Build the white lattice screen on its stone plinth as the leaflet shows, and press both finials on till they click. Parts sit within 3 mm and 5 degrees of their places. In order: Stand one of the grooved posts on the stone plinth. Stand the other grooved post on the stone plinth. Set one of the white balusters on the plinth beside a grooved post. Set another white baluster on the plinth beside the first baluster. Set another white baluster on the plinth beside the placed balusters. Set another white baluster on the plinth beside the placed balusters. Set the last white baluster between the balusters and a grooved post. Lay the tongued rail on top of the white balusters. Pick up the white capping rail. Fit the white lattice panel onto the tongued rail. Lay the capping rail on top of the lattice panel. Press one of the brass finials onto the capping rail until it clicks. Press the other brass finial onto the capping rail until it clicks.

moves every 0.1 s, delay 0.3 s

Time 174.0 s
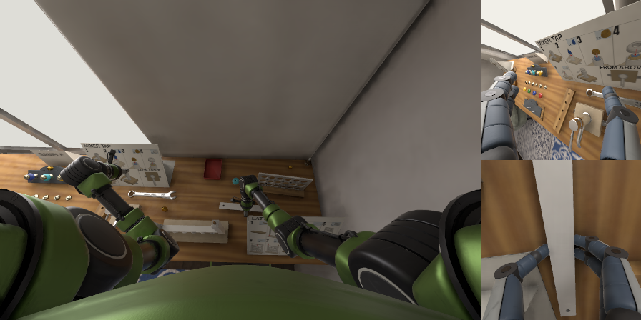C562 R512757306500600500508500600032t500476644i512525646m488525646e548654250 L358672332438563546573568506126t500575645i512426647m488426647e438656240 E500560

hold
hold
R494490510
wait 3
R495484509503500502500 L509503499499505501500t500496500i500504500m500504500
R498477507503500501500 L519505501497511503500t500488500i500512500m500512500
R505469507506499500500 L533508504495519504500t500488500i500512500m500512500
R514466508510499499500 L543510505494524505500t500489500i500511500m500511500
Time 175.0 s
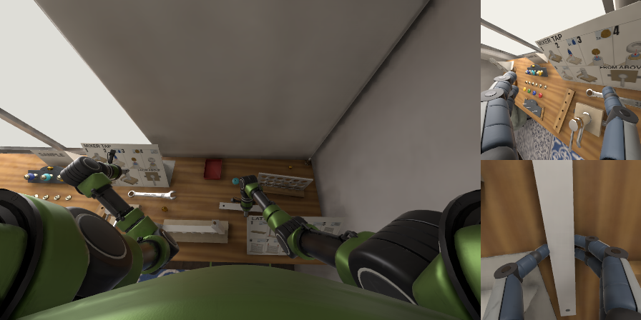C562 R512757305500600500508500600031t500476644i512525646m488525646e548655249 L358672332438563546573568506126t500575645i512426647m488426647e438656240 E500560

R523466510517501500500 L551512506493529505500t500489500i500511500m500511500
R529470510521502500500 L555513506493531505500t500489500i500511500m500511500
R529478505520502500500 L557513507493533505500t500489500i500511500m500511500
R524485501515502500500 L557513507493534505500t500489500i500511500m500511500
R515492499509502500500 L556513507494534505500t500489500i500511500m500511500
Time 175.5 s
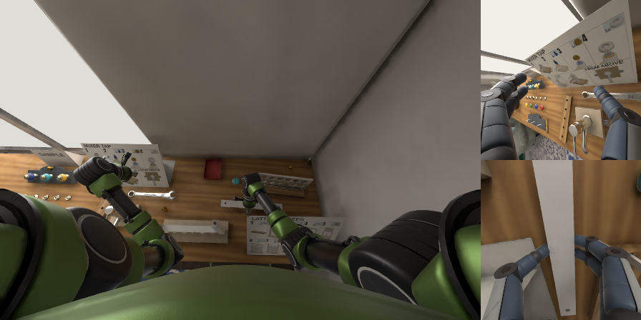C562 R517746308500600509508491599031t500476644i512525646m488525646e554657239 L372675335448563557568571482100t500559646i512442647m488442647e443657236 E500560

R506497499505501500500 L556513507495534505500t500489500i500511500m500511500
L555512507496535504500t500489500i500512500m500512500
L555511506496535504500t500488500i500512500m500512500
L555510505497535504500t500488500i500512500m500512500
L555510504498534504500t500487500i500513500m500513500
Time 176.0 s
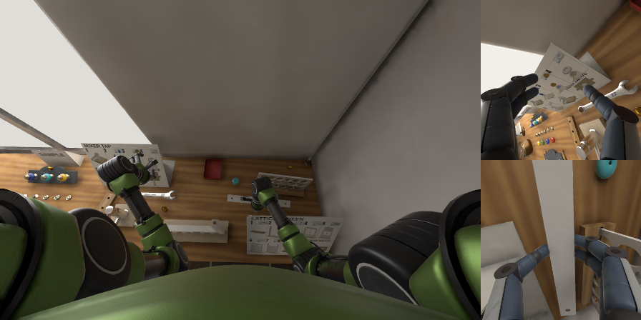C562 R525739311500596529511471595031t500476644i512525646m488525646e560657226 L397680339475566570543573447066t500542646i512459647m488459647e448657231 E500560

Rt500525490i500476491 L554510504498535503500t500495499i500504499m500504499
L554509504499535503500t500486495i500511497m500511497
R500501498 L553508505499535503500t500496499i500503499m500503499
L553508505500535503500t500489497i500509498m500509498
L553508504500535503500t500503502i500499501m500499501
